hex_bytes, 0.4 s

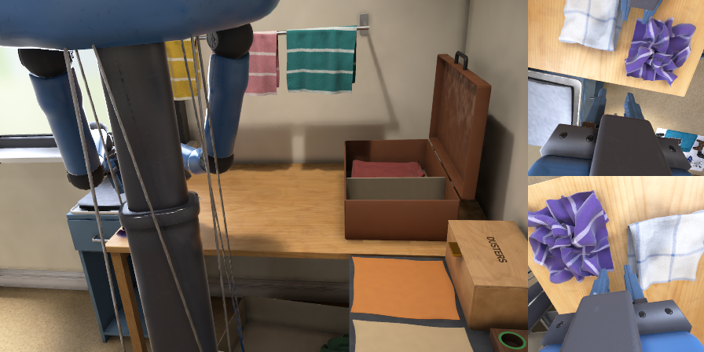R -404 705 1481, -7 100 -1, 17 2 99, 30. L -565 635 1518, 22 98 3, -17 7 -98, 35. Base. Camera 1516, -3 38 92, 100 8 0

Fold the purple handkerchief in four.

7EC7A29377FC7F4801AF0800800800800800800A16800800800
